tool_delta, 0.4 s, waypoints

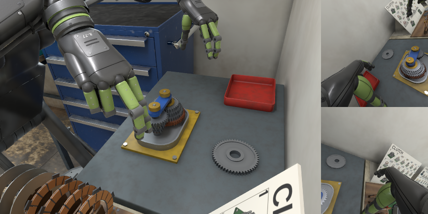R -84 218 302, 0 100 0, 67 0 -74, 96, tips 15 -12 123, 23 106 124, 6 106 125, -10 40 66, -21 39 60. L 83 241 614, -2 100 -10, -59 6 80, 96, tips 15 12 123, 23 -106 124, 6 -106 125, -10 -40 66, -22 -39 60. Base. Camera 410, -5 57 82, 100 8 0

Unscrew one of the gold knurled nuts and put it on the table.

R500500500t500500500i499500500m500500500r500500501l500500501 L618465495497499519500t500500500i499500500m500500500r500500500l500500500 B500500500
